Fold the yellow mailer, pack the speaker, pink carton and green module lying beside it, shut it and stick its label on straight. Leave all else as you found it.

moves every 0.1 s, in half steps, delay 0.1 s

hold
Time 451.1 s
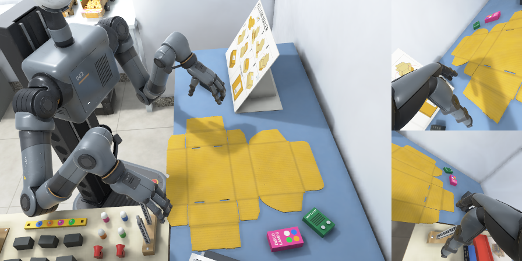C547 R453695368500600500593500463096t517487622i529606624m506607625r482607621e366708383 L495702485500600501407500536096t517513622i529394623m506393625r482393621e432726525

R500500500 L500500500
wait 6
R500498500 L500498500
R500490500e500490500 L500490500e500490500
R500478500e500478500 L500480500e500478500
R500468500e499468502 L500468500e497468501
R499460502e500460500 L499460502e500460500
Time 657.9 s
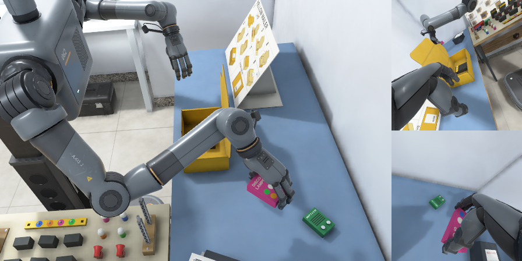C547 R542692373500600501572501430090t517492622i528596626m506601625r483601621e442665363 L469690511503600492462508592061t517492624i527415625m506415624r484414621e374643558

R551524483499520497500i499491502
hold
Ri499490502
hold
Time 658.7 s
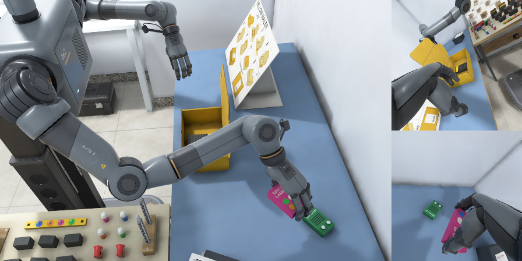C547 R552696370501600501563500422091t517492622i528597626m506601625r483601621e450662366 L469690511503600492462508592061t517492624i527415625m506415624r484414621e377643558

B544500501
Ri499490501 B548500500
B545500500
B536500500
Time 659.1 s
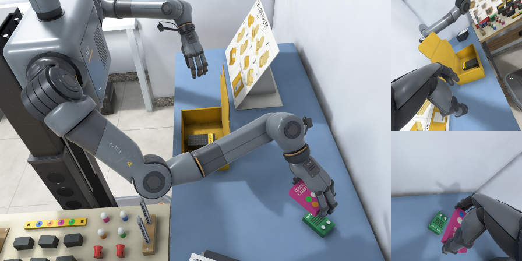C547 R572697371501600501563500422090t517492622i528596626m506601625r483601621e470662368 L490690513503600492461508592061t517492624i527415625m506415624r484414621e397643560

Ri499491502 B520500500
Ri499490502
Ri499490502
hold
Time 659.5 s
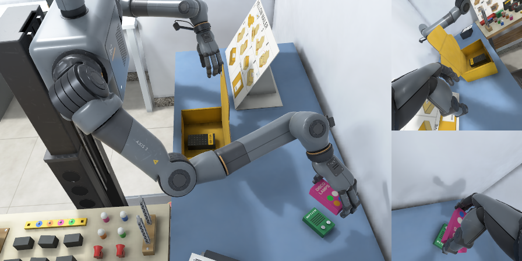C547 R579697372501600501563500422090t517492622i528596626m506601625r483601621e475662368 L497690513503600492462508592061t517492624i527415625m506415624r484414621e402643560

hold
hold
Ri499490501
hold
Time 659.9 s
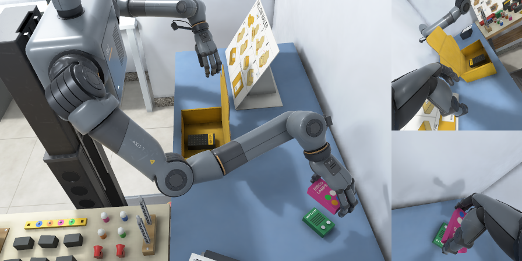C547 R579697372501600501563500422090t517492622i528596626m506601625r483601621e475662368 L497690513503600492461508592061t517492624i527415625m506415624r484414621e402643560

hold
Ri499490502
Ri499490502
Ri499490502
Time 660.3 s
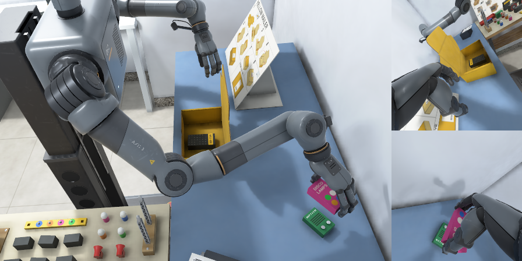C547 R578696372501600501563500422090t517492622i528596626m506601625r483601621e475662368 L496690513503600492462508592061t517492624i527415625m506415624r484414621e402643560

Ri499490501
hold
Rt500507503i500499501m500497500r500497500
Rt500505502i500504500m500492500r501491500
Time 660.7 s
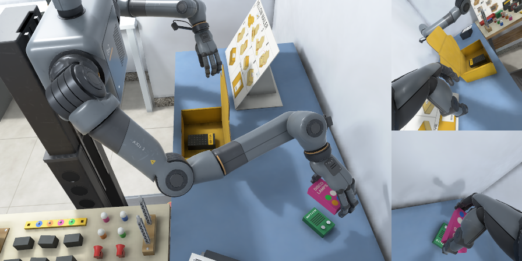C547 R579696372501600501563500422090t517492622i528595626m506601625r483601621e475662368 L496690513503600492462508592061t517492624i527415625m506415624r484414621e402643560

Ri500503499m500501500r500495500
Rt501514502i499493501m500501500
Rt501524503i499488502m500499500r500498500
Rt502527503i499486502m500496500r500497500
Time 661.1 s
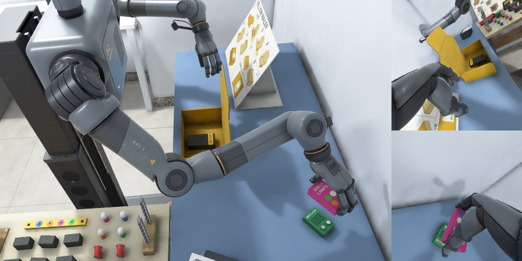C547 R579696372501600501563500422093t516490623i529601625m506599625r483596621e475662368 L496690513503600492461508592061t517492624i527415625m506415624r484414621e402643560

Ri499486502
Ri499488502
Ri499488502
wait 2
B499500500
B490500500
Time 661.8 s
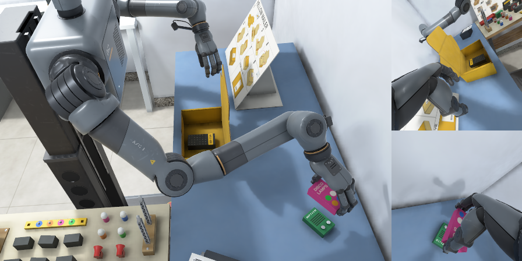C547 R579696372501600501563500422088t516493623i528600625m506596625r483595621e475662368 L496690513503600492461508592061t517492624i527415625m506415624r484414621e402643560

B474500500
B460500500
B453500500
B453500500
